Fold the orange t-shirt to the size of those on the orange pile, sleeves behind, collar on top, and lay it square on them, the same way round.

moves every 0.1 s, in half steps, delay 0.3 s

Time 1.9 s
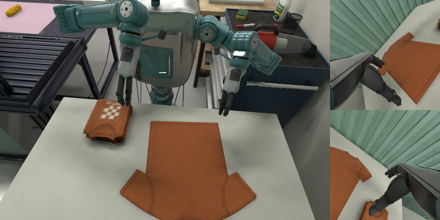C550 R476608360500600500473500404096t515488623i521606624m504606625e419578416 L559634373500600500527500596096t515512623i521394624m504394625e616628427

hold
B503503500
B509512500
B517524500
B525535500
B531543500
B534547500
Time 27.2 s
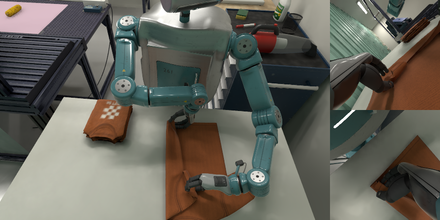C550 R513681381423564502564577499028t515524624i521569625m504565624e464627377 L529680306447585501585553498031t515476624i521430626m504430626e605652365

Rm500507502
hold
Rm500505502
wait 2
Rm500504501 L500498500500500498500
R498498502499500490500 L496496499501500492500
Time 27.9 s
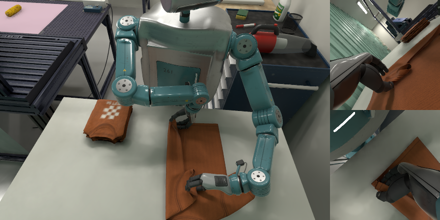C550 R514680380424564502564576499031t515524624i521569625m504571625e465627377 L530680306447585501585553498031t515476624i521430626m504430626e606652365

R498494502499500478500m500503501 L492496499500500486500
R496492501500500472500 L490496501499500482500
R496492499500500472500m500498500 L492496501499500482500
R496492499500500472500m500496499 L494496501501500482500
R496494499500500472500m500496499 L494496499501500482500
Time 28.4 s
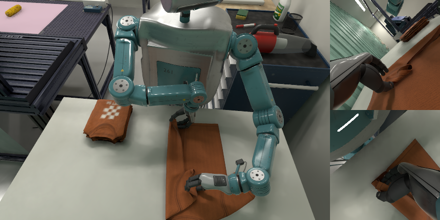C550 R514680381429570501570571498032t515524624i521569625m504574626e461627377 L529680306451587501587549498031t515476624i521430626m504430626e606650364

R496494499500500472500m500497499 L494498499501500482500
R496496499500500472500 L494498499499500482500
R496496501500500472500 L494498501499500482500
R494498501500500474500 L496498501499500482500
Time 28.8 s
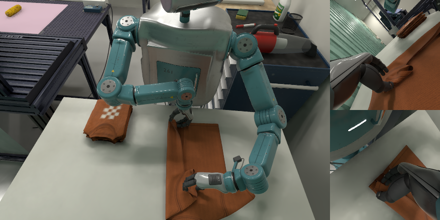C550 R514679380443582501582557498031t515524624i521569625m504571626e450630379 L528679306462593501592538498031t515476624i521430626m504430626e606647362

R494500499500500474500 L498500500501500482500
R496504499500500474500 L498502500501500482500
R498506500500500474500 L498504500501500482500
R498506502500500476500 L498506502499502482500
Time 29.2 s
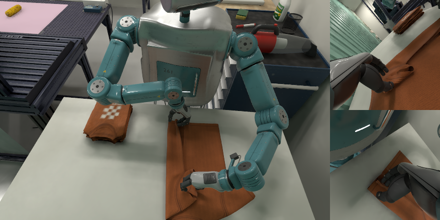C550 R514678381463593501593537498030t515524624i521569625m504569625e439633383 L527679306476597500597524498031t515476624i521430626m504430626e604644359

R498506500500500476500 L500504500499500482500
R498508500500500474500 L500504500499500482500
R498508500500500474500 L500504500501500482500
R498508502500500474500 L500504500501500482500
